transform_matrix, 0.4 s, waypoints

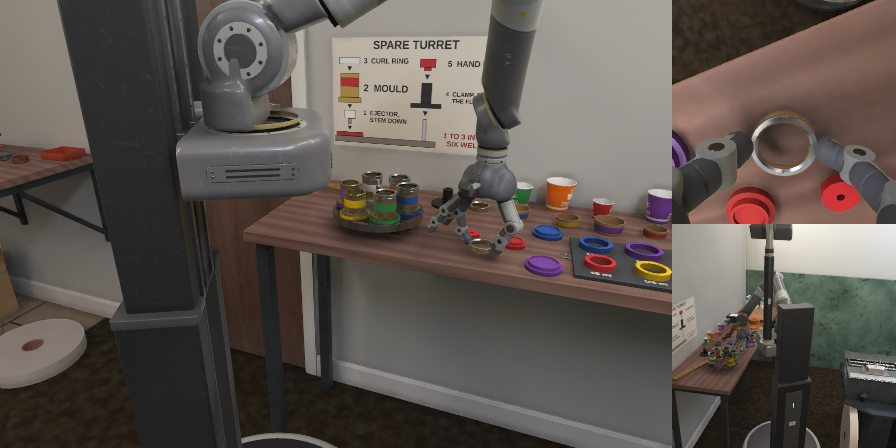R 512 189 34, 0 0 -100, -62 79 0, 48, tips 0 -37 175, 30 114 166, 0 35 177, -30 114 166. Base. Camera 115 -693 458, 8 92 -39, 100 -9 -1
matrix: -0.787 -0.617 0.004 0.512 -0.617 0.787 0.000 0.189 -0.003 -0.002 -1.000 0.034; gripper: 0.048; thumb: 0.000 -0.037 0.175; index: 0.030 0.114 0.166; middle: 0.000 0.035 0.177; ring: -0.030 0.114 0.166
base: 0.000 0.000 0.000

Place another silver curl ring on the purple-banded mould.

matrix: -0.789 -0.615 0.003 0.481 -0.615 0.789 -0.001 0.218 -0.001 -0.003 -1.000 0.117; gripper: 0.033; thumb: 0.000 -0.019 0.170; index: 0.030 0.101 0.174; middle: 0.000 0.009 0.170; ring: -0.030 0.101 0.174
